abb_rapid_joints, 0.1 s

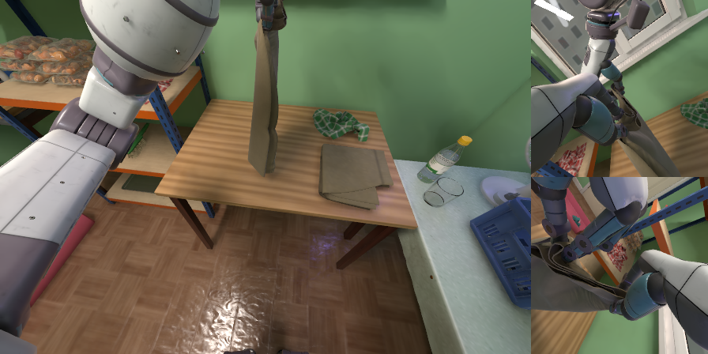R joints 133 31 -83 79 103 -62 -45, 874 -19 1289, 46 -4 -89, 9 100 0, 0, tips 25 44 155, 30 65 155, 11 61 155. L joints 101 19 -42 116 28 -109 48, 740 -5 1281, 37 -3 -93, -92 8 -37, 0, tips 22 -44 154, 31 -64 155, 5 -59 154. Torso joints 437. Base. Head 0 52. Camera 212 0 1385, 62 0 -78, 0 -100 0
T_ROB_R: MoveAbsJ [132.8,31.0,-82.7,78.7,103.1,-62.2,-44.6], vmax, fine, tool0;
T_ROB_R: g_MoveTo 0.0;
T_ROB_R: Set_thumb [25.4,44.0,154.7];
T_ROB_R: Set_index [29.7,64.9,155.4];
T_ROB_R: Set_middle [10.7,61.4,155.1];
T_ROB_L: MoveAbsJ [100.6,19.0,-41.8,115.6,28.4,-108.7,48.2], vmax, fine, tool0;
T_ROB_L: g_MoveTo 0.0;
T_ROB_L: Set_thumb [21.5,-43.7,153.5];
T_ROB_L: Set_index [30.9,-64.1,155.4];
T_ROB_L: Set_middle [5.0,-59.3,153.5];
Set_torso [437.1];
Set_base [0.0,0.0,0.0];
Set_head [0.0,51.7];

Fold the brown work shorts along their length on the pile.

T_ROB_R: Set_thumb [25.8,84.8,136.5];
T_ROB_R: Set_index [28.5,38.6,143.4];
T_ROB_R: Set_middle [7.0,48.8,148.1];
T_ROB_L: MoveAbsJ [100.6,19.0,-41.7,115.7,28.5,-108.8,48.2], vmax, fine, tool0;
T_ROB_L: g_MoveTo 0.2;
T_ROB_L: Set_thumb [25.8,-81.3,136.4];
T_ROB_L: Set_index [27.7,-36.7,142.1];
T_ROB_L: Set_middle [6.7,-49.6,147.6];
Set_base [-0.1,0.2,0.0];
